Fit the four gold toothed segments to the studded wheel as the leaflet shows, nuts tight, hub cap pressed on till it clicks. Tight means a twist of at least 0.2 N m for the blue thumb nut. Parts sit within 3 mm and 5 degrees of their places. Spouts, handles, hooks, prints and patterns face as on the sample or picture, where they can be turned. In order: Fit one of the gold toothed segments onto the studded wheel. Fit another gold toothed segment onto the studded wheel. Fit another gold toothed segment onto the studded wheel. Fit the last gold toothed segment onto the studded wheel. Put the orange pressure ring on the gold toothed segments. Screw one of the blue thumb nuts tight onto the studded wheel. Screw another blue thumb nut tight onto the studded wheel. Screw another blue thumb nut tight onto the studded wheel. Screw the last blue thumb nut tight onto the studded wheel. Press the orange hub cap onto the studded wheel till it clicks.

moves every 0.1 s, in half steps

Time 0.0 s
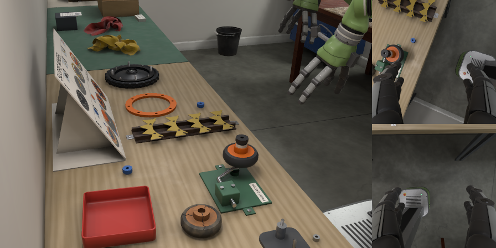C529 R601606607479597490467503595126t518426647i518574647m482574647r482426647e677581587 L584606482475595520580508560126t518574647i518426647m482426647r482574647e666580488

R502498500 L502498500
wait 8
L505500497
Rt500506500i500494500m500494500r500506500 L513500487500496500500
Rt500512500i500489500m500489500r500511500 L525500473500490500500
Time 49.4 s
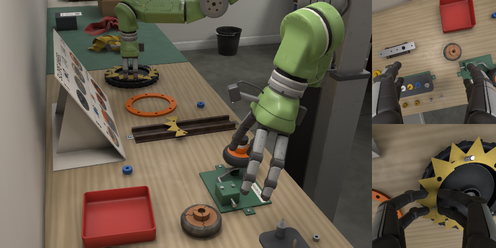C529 R449650607499600502489498599017t518482630i518514631m482514630r482483631e526575596 L529606396469595492498508600126t518574647i518426647m482426647r482574647e572583466

R502520500
R502516500
R502510502
hold
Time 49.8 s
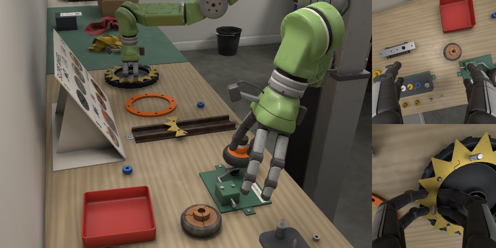C529 R449653607499600502489498599017t518482630i518514631m482514630r482483630e525576596 L529606396469595492498508600126t518574647i518426647m482426647r482574647e572582466

Rt500505498i500491495m500492496r500509497
Rt500506498i500490494m500491496r500510496
Rt500506497i500489493m500490495r500511496
hold
Rt500505498i500491495m500492496r500508497
Rt500502499i500497498m500497499r500503499
Rt500499500i500501500m500501500r500499500
Rt500498500
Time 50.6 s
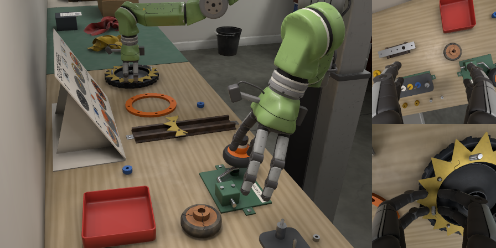C529 R449653607499600502489498599017t518482630i518515631m482514630r482483630e525576596 L529606396469595492498508600126t518574647i518426647m482426647r482574647e572583466

Rt500497500i500502500m500502500r500497500
Rt500497500i500503500m500503500r500496501
Rt500495500i500509500m500509500r500492501
Ri500510500m500509500r500490501
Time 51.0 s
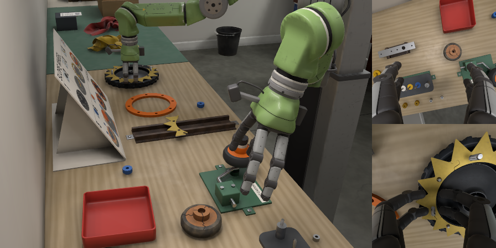C529 R449653607499600502489498599026t518477630i518519630m482519630r482480629e525576597 L529606396469595492498508600126t518574647i518426647m482426647r482574647e572583466

Ri500507500r500490502
Rt500498501
Rr500495502
hold
R502498498
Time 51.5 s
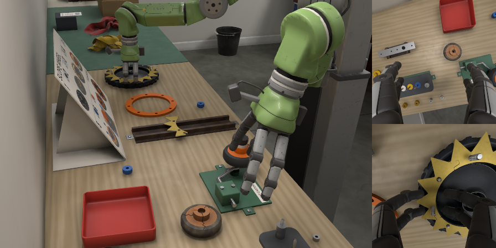C529 R449653607499600502489498599033t518475630i518524631m482524630r482475630e525576597 L529606396469595492498508600126t518574647i518426647m482426647r482574647e572583466

R502488498t500499501r500497502
R502474498500502500500
R505454493500506500500t500501500r500502500
R513442480500510500500r500503499
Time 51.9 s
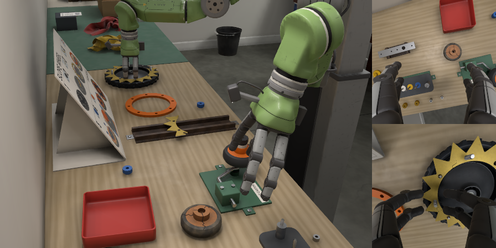C529 R450646605499600502492498600034t518475631i518525631m482525630r482473631e527575596 L529606396469595492498508600126t518574647i518426647m482426647r482574647e572583466

R528450452500522500500
R540464423498534500500r500502499
R547482408498538500500
R549494404498538500500r500501500
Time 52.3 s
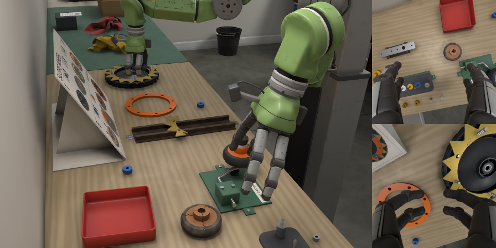C529 R459640589499600502516498599033t518476631i518525631m482525630r482475630e535575592 L529606396469595492498508600126t518574647i518426647m482426647r482574647e572583466

R549500404498540500500
R549500406498540500500
R549500406498538500500
R549500406496538499500
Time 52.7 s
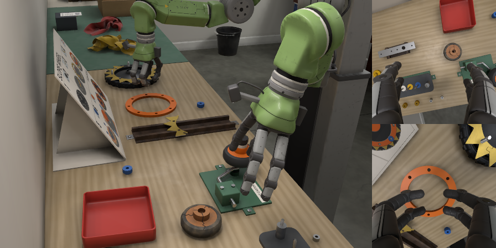C529 R469639567499600502544499590033t518476631i518525631m482525630r482475631e543578589 L529606396469595492498508600126t518574647i518426647m482426647r482574647e572583466

R549500406496538497500
R549500406496538497500
R547500406498538500500
R547500406498540500500
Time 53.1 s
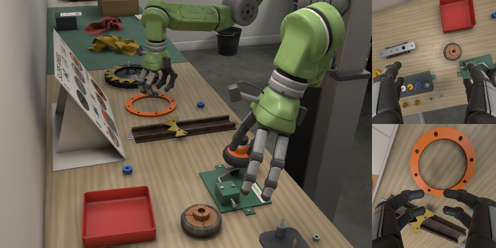C529 R480640547499600502568499573033t518476631i518525631m482525630r482475631e546579587 L529606396469595492498508600126t518574647i518426647m482426647r482574647e572583466

R549498406496540499500
R549498406496538499500
R546502410496534499500
R544504414496528497500
